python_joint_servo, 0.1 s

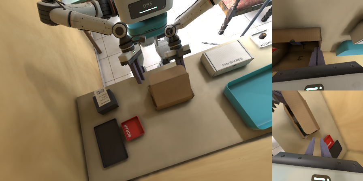R joints 141 41 -127 125 -98 57 29, 501 -155 192, 61 7 -79, 67 -58 47, 23. L joints 120 16 -127 124 47 -73 129, 521 81 100, 79 4 -62, -10 99 -7, 2. Torso joints 294. Base. Camera 827 -153 846, -39 -6 -92, 26 95 -17
right.servo_j([2.457, 0.711, -2.213, 2.184, -1.710, 0.997, 0.497])
right.gripper.move(0.023)
left.servo_j([2.088, 0.288, -2.213, 2.171, 0.819, -1.271, 2.256])
left.gripper.move(0.002)
torso.move(0.294)
base.move(0.000, 0.000, 0.000)

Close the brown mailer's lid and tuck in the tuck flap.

right.servo_j([2.456, 0.536, -2.142, 2.002, -1.486, 1.049, 0.028])
right.gripper.move(0.050)
left.servo_j([2.088, 0.290, -2.213, 2.172, 0.815, -1.271, 2.259])
left.gripper.move(0.000)
